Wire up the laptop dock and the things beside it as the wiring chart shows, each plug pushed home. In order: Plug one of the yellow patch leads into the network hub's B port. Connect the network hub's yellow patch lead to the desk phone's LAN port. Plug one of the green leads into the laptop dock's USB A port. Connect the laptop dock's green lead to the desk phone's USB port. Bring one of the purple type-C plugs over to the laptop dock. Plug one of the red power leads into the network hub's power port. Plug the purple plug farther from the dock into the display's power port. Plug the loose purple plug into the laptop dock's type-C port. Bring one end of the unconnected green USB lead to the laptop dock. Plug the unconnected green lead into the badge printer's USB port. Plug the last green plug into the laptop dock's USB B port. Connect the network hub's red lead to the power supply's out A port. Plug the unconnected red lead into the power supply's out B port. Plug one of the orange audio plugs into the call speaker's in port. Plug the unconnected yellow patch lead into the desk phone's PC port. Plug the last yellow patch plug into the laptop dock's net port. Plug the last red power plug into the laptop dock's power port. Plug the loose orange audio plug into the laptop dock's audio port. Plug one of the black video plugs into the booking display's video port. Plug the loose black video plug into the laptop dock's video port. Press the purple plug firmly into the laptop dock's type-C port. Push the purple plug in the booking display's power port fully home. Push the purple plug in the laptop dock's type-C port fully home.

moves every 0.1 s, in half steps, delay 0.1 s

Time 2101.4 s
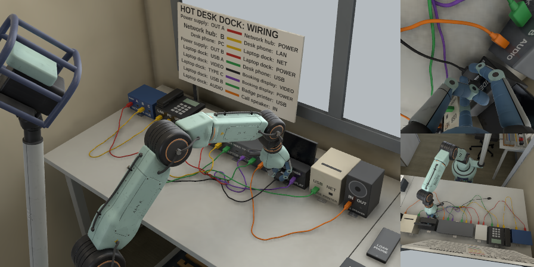C535 R546782580514597520564476573023t500528602i517502648m486500647e465700525

hold
R508500502502494499500
R510500501502486499500
R512500500501484497500
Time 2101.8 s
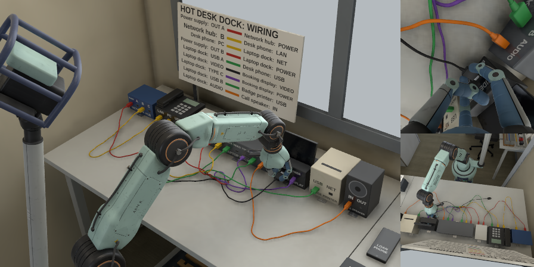C535 R546782580514597521562476574023t500528602i517502648m486499647e465701525

R510500501499486498500
R506500503500498500500
R503500505502510499500
R500500507502516499500
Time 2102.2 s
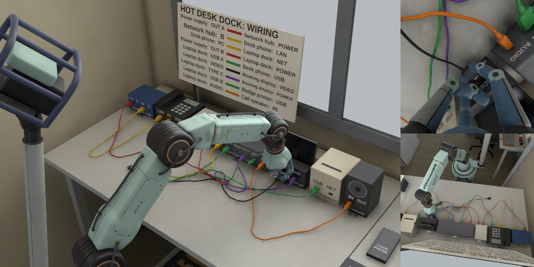C535 R547782580512597521556476579023t500528602i517502648m487499647e466701525

R500500507502516499500
R501500506500516500500
R500498507500516500500
R500498507501516497500
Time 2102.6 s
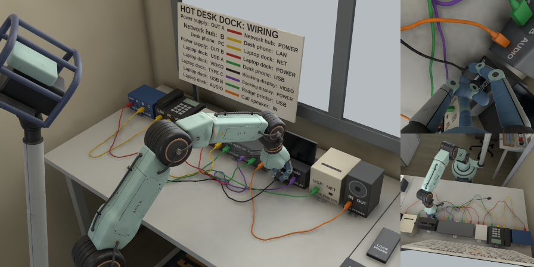C535 R546782580514597520565476572023t500528602i517502648m486499647e465700525

R500500507501514497500
R502500503500502500500
R505500501500492500500
R509500499500486500500
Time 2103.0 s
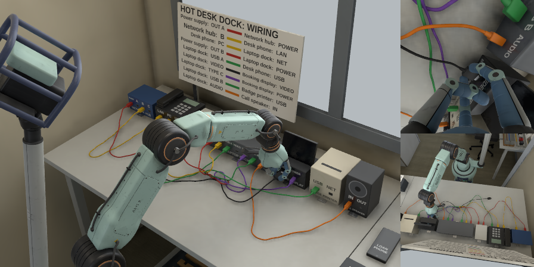C535 R546782581516597519570475567023t500528602i517503648m486500647e464700525

R509500499502484499500
R509502499502484499500
R509500499500484500500
R509500499499484498500
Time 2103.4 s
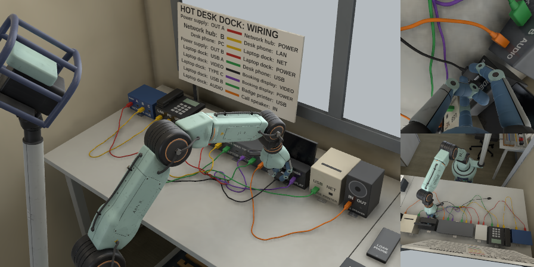C535 R546782580514597521562475574023t500528602i517503648m486499647e465700525

R510500501501486497500
R506500503502498499500
R501500506500510500500
R501500509500514500500
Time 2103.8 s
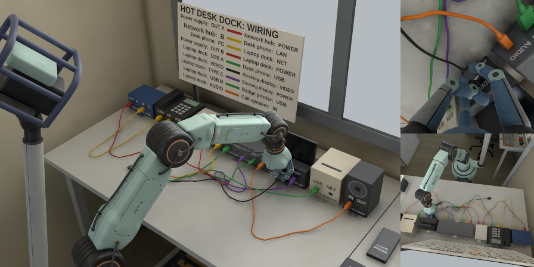C535 R547782579512597522556475579023t500528602i517502648m486499647e466701524

R501500509502516499500
R500500507502516499500
R500500507502516499500
R500500507502516499500
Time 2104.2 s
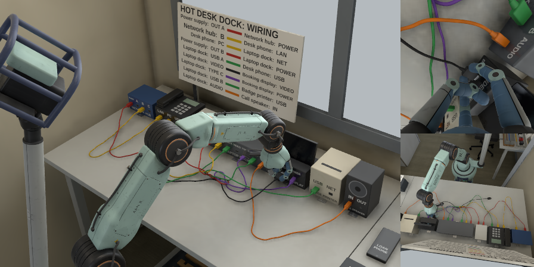C535 R546782580514597520565475572023t500528602i517503648m486499647e465700525

R500500507500514500500
R503500505499502498500
R507500500499488498500
R509500499500482500500
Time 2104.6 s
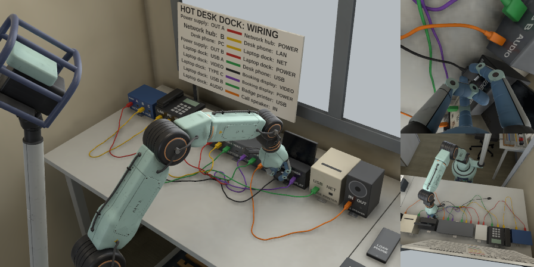C535 R546782581516597519570475567023t500528602i517503648m486499647e464700525

R509502499502482499500
R509500499502486499500
R507498500500492500500
R505500504500498500500
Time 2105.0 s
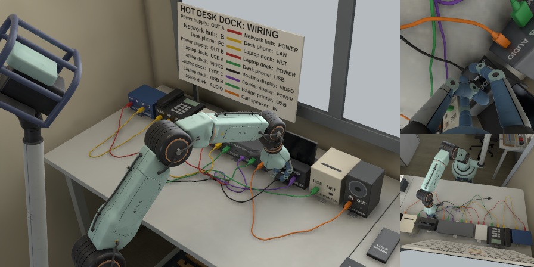C535 R547782580514597521562475575023t500528602i517503648m486499647e465700525

R503500505502504499500
R503500505502506499500
R503500505499506498500
hold
